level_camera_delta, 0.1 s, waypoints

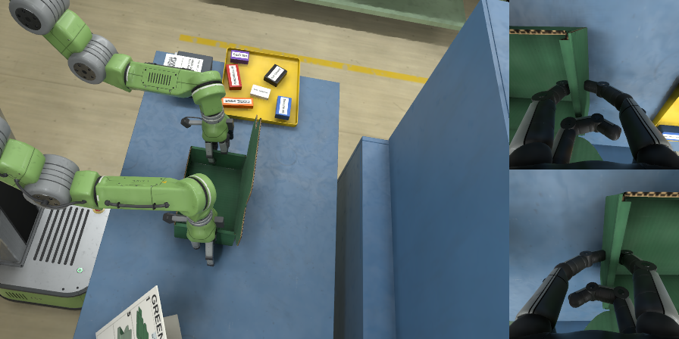R 40 1195 487, 16 99 -1, 7 0 100, 3, tips 20 11 138, 18 30 151, -18 -21 100, -18 -57 147. L 66 1191 759, 22 97 -9, 13 7 99, 3, tips 19 -9 141, 18 -28 150, -18 22 98, -18 57 146. Base. Camera 2064, 12 85 51, 99 -13 0

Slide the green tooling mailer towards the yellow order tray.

R502505505498500502497t499514487i500470491m500502502r500499499 L503501502500501500497t500483486i500516496m500500500r500500500 B529539499
